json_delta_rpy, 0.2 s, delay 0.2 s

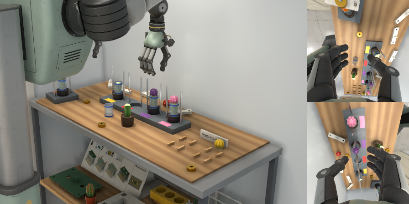R 593 -7 1058, -3 0 -100, -98 20 3, 47, tips 0 -33 145, 23 31 147, 0 32 147, -23 31 147. L 554 311 1063, -4 0 -100, 98 -21 -4, 49, tips 0 34 145, 23 -32 146, 0 -33 146, -23 -32 146. Base. Camera -768 -1013 1578, 75 56 -36, 60 -80 1

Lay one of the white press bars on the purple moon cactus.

{"right": {"position": {"x": 0.0, "y": 1.8, "z": 0.0}, "grip": 0.37}, "left": {"position": {"x": 0.0, "y": 1.8, "z": -0.5}}, "base": {"forward": 0.9, "left": 32.3, "turn_left": -5.9}}
